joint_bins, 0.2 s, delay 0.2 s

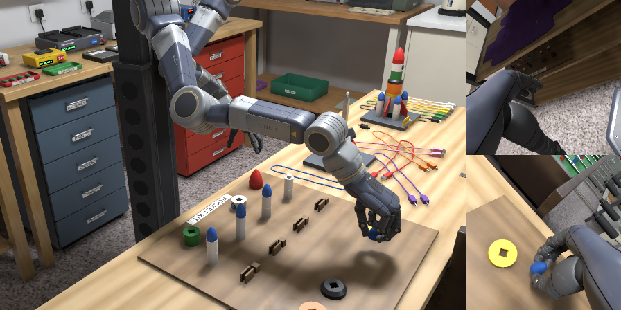R joints 37 57 -44 41 43 -53 -13, 676 -397 853, -1 0 -100, 100 0 -1, 14, tips 16 32 124, 25 61 126, 6 59 125, -10 40 61, -21 40 55. L joints 66 -41 18 94 58 -62 -113, 125 254 650, 0 0 -100, -100 0 0, 96, tips 15 12 123, 21 -106 124, 4 -106 125, -13 -107 122, -28 -104 102. Torso joints 607. Base. Camera 724 -1224 1428, -36 82 -45, 92 39 -1

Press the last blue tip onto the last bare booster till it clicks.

128 128 128 128 128 128 128 1 128 128 128 128 128 128 128 128 128 128 129 127 128 129 127 128 128 128 128 128 128 128 255 128 128 128 128 128 128 128 128 128 128 128 128 128 128 128 128 128 128 128
